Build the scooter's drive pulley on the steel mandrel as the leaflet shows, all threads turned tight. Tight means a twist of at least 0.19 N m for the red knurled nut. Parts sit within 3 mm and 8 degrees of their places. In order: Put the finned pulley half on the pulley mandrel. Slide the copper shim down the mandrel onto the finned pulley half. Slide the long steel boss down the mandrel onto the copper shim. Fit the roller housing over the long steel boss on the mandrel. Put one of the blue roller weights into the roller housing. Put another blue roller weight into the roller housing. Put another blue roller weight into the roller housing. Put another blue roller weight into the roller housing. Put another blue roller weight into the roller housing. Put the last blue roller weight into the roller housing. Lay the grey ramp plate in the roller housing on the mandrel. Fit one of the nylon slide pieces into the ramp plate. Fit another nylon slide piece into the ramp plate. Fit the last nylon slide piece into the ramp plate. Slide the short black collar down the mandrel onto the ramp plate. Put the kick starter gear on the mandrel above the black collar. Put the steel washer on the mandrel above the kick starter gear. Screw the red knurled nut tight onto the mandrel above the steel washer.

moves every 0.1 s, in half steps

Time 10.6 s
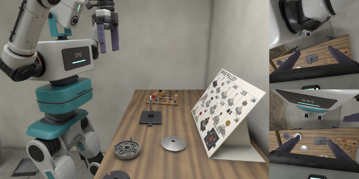C517 R470516458500600499532501595128e435463393 L459521512500600500532500595128e436470581

hold
B502500494
B506500479
B512500462
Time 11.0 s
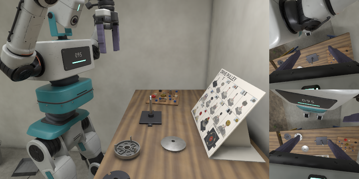C517 R470516454500600499536501593128e434463391 L462521509500600500536500593128e440470580

B515499451
B515499451
R499500497 B511500462
B506500480
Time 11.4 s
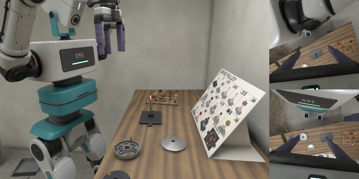C517 R473516442500600500547500588128e428463384 L472521497500600500547500588128e460470570

hold
R498500504
hold
hold
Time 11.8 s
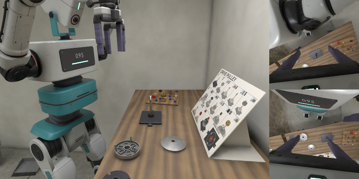C517 R473516442500600499548501588128e427463384 L472521497500600500548500588128e461470569

hold
R495502488500502500500
R488504476500504500500
R477508454500506500500
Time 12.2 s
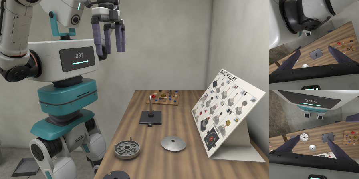C517 R471517438500600499549500587128e426463381 L472521497500600500548500588128e461470569

R467512433500510500500
R460514416500514500500e448510428
R454516406502514501500e436514424
R452516403501514503500e433522425
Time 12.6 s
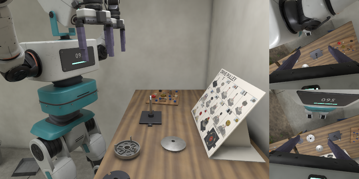C517 R462520419501600500558499582128e415466365 L472521497500600500548500588128e461470569

R452516403499514502500e432528431
R453516403497514501500e431534437
R453516403499516502500e429538442
R453516403499516502500e427542446
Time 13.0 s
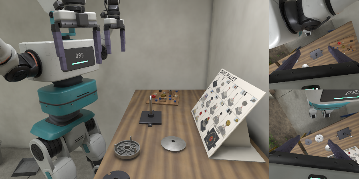C517 R452524397500600501567499574128e399473350 L472521497500600500548500588128e461471569

R453516403499514502500e427546453
R453518403499514502500e428550460
R454518402497514501500
R453516403497514501500
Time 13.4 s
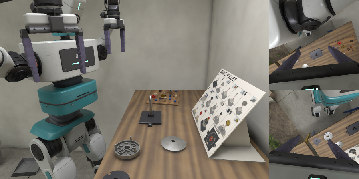C517 R443527378500600500574499568128e382485341 L472521497500600500548500588128e461471569

R453516403499514502500
R458514412499514502500
R465512425497512501500e452538493
R476508447497508501500e464520499
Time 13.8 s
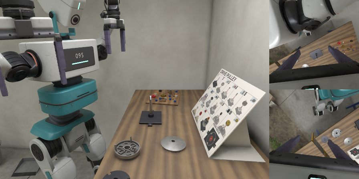C517 R432531358500600501581500559128e369497337 L472521497500600500548500588128e461470569

R485504468e479510501
R494502486500502500500
hold
hold
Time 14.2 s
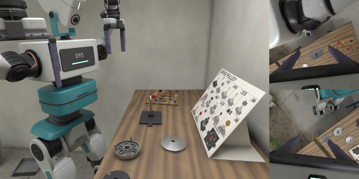C517 R431532355500600501582499558128e366499337 L472521497500600500548500588128e461470569

hold
hold
L505506494500488500500
L510512485500472500500
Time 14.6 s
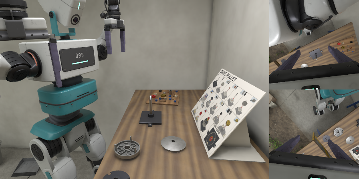C517 R431531355500600501581500558128e367499337 L473522496500600500542500591128e461470569

L517518475500452500500
L524524467500436500500e493470469
L526528464500430500500e517478468
L525528466500434500500e534490473
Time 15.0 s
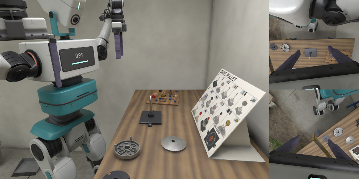C517 R431532355500600501581500558128e367499337 L478527489500600501495499600128e461464562

L521522473498448499500e533496479
L514514482498464499500e524500488
L506506492498482499500e513502496
Le504502500
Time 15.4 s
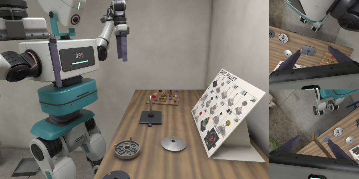C517 R431531355500600501581500558128e367499337 L481530485500600500473500596128e467463559

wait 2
L500500500500500500500
L502500501
L505498503498496499500
L511494506494492499500
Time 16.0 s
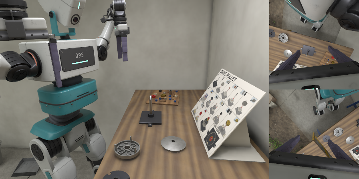C517 R431532355500600501581500558128e367499337 L481530486500600499472501596128e467464560

L517490511491490500500
L522490514488488501500e491524531
L526488516486486502500e486528536
L528488519484484501500e489538542
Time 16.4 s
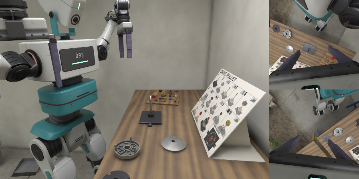C517 R431532355500600501581499558128e367499337 L486527488500600490463509592128e465470567

L533490524481480501500e494548546
L534492525478480502500e497558548
L534494525478480504500e501564546
L534500522477482509500e506570541
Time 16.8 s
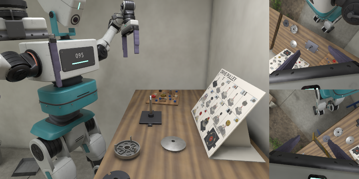C517 R431531355500600501581499558128e367499337 L493526494500596474449523583128e465483577

L533506519477484510500e513576536
L533512515477488510500e518582530
L531518505477490513500
L528524494479494514500
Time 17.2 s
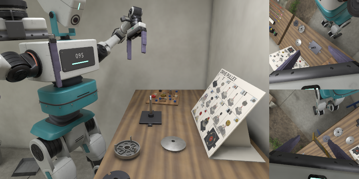C517 R431531355500600501581499558128e367499337 L500528497495589455439532572128e469501584

L524528483481498515500e546582499
L519530472485504515500e559578486
L515532458490508515500
Re500502500 L509532448494512512500e573564459
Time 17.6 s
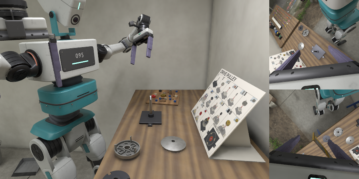C517 R431531355500600501581499558128e367499337 L505534490483582445436534569128e482519581

L504530441498516508500e573548450
L498524434502518505500e574528440
L494526429507518504500e571512433
L490522432513520498500e570502426
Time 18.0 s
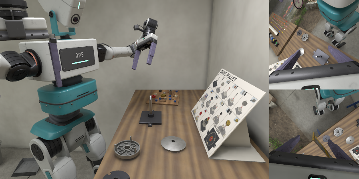C517 R431531355500600501581500558128e367498337 L505540476472582449444529578128e498526568

L487520434516520495500e564484421
Re497496501 L487520439518518491500e553474424
Re499496502 L488518446519518485500e542464427
L492518455522516484500e536458426
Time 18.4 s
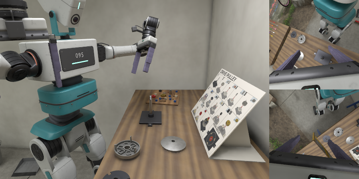C517 R431532355500600501581500558128e366498337 L502545463471590466459520589128e511521550

L495514461523512483500e527450431
L498514470522510480500e518450439
L501510476520508479500e511450449
L505508482517506480500e505452451
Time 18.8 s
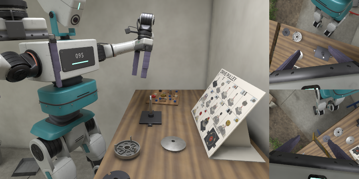C517 R431531355500600501581500558128e366498337 L502548455483597485469509595128e515509536

L507506486516504482500e502458458
L507504490514504482500e499462463
L508502493513502484500e497466471
R500500500 L506502497509502487500e496474478
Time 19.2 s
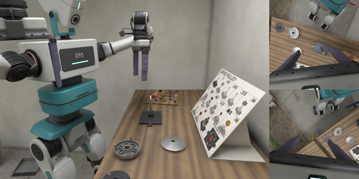C517 R431531355500600501581500558128e366498337 L503549453495600496472503596128e515501527

L506502497506502492500
hold
L502500501501500498500
hold
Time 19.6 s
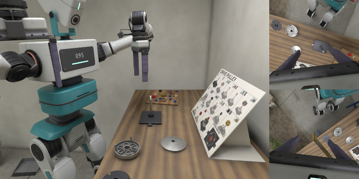C517 R431531355500600501581500558128e366498337 L504549453499600500473500596128e515499525

hold
hold
L506508492
L512522481500498500500
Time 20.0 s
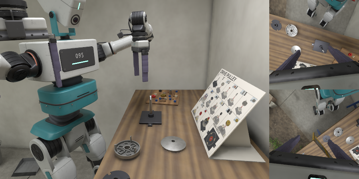C517 R431531355500600501581500558128e366498337 L505550452500600500473500596128e515499524

L522542466
L533558454500498500500e509520466
L541572443500496500500e509524457
L547580436498496499500
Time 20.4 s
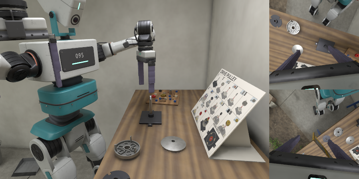C517 R431531355500600501581500558128e366498337 L510560444500600501471499596128e517504516

L548582435498496499500
L548582435498496499500
L548582435498496499500
L548582435498496499500
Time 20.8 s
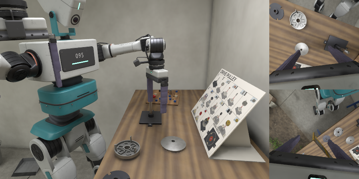C517 R431531355500600500581500558128e366498337 L522580428499600501468499595128e518513503

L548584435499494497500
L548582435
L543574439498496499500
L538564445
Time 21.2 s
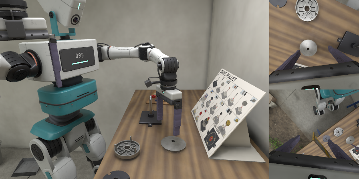C517 R431531355500600500581500558128e366498337 L531596416499600501465499594128e514523486

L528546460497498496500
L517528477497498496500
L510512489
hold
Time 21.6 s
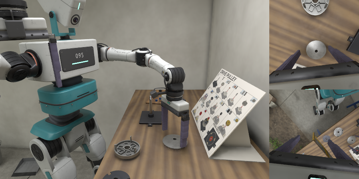C517 R431531355500600501581500558128e366498337 L536605409500600500464500593128e510528478

hold
hold
L506500510
L514500521
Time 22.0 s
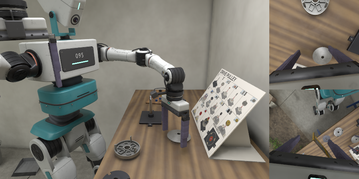C517 R431531355500600501581500558128e366498337 L536605409500600500464500593128e511527479

L525500538
L531498548
L527498543
L517502527
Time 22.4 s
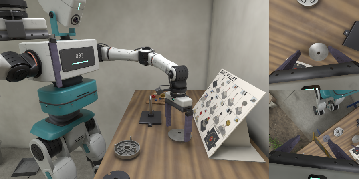C517 R431531355500600501581500558128e366498337 L542605418500600500464501593128e514527488

L507510513
L503518504
L500528500
L500532500
